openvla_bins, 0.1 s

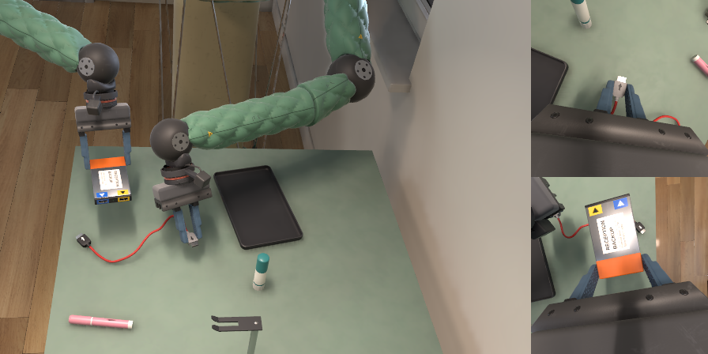R -342 -34 1411, 3 96 28, -95 11 -28, 75. L -159 122 1383, 16 95 26, -87 26 -43, 21. Camera 1909, 12 -73 -68

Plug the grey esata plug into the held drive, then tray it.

128 125 121 129 121 121 150 127 124 122 127 139 138 0
